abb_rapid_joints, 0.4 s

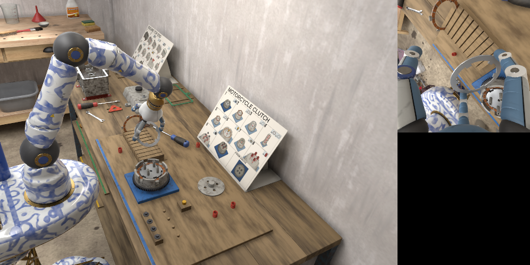R joints 3 18 -1 109 31 63 63, 461 84 192, -6 46 -88, 8 -88 -47, 137, tips 0 -88 143, 62 34 149, -61 34 150. Torso joints 534. Base. Camera -36 -923 919, 51 66 -56, 82 -57 7
MoveAbsJ [3.2,18.2,-1.4,109.4,31.5,62.8,62.7], vmax, fine, tool0;
g_MoveTo 137.0;
Set_thumb [0.0,-88.2,143.3];
Set_index [62.4,34.2,149.4];
Set_middle [-61.1,34.4,149.5];
Set_torso [534.1];
Set_base [0.0,0.0,0.0];

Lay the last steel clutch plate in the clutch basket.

MoveAbsJ [-1.2,12.1,-3.8,115.8,15.6,55.4,65.9], vmax, fine, tool0;
g_MoveTo 122.1;
Set_thumb [0.0,-88.2,142.6];
Set_index [57.6,33.2,150.9];
Set_middle [-55.6,33.6,150.6];
Set_base [-0.1,0.0,0.0];
